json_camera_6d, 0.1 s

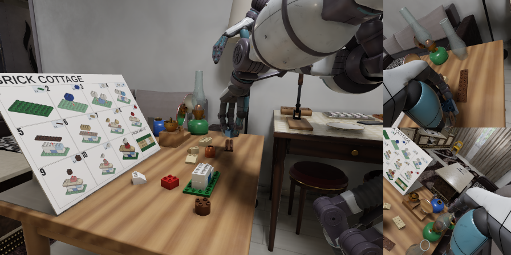R 176 -288 937, -1 97 22, -100 -3 8, 119, tips 21 -14 152, 30 130 154, 6 130 155. L 134 5 735, -1 97 24, 34 23 -91, 25, tips 22 -36 153, 33 -82 154, 9 -81 154. Camera 1024, 1 -97 -23
{"right": {"position": [0.176, -0.288, 0.937], "rotation": [-0.083, 0.223, -0.971, -0.996, -0.030, 0.079], "gripper": 0.119, "thumb": [0.021, -0.014, 0.152], "index": [0.030, 0.130, 0.154], "middle": [0.006, 0.130, 0.155]}, "left": {"position": [0.134, 0.005, 0.735], "rotation": [0.940, -0.073, 0.333, 0.340, 0.231, -0.912], "gripper": 0.025, "thumb": [0.022, -0.036, 0.153], "index": [0.033, -0.082, 0.154], "middle": [0.009, -0.081, 0.154]}}

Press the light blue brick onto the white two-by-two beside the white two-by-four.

{"right": {"position": [0.177, -0.288, 0.937], "rotation": [-0.083, 0.224, -0.971, -0.996, -0.029, 0.079], "gripper": 0.119, "thumb": [0.021, -0.014, 0.152], "index": [0.030, 0.130, 0.154], "middle": [0.006, 0.130, 0.155]}, "left": {"position": [0.108, 0.018, 0.682], "rotation": [0.810, -0.129, 0.572, 0.586, 0.200, -0.785], "gripper": 0.011, "thumb": [0.026, -0.069, 0.140], "index": [0.031, -0.064, 0.148], "middle": [0.008, -0.062, 0.147]}}
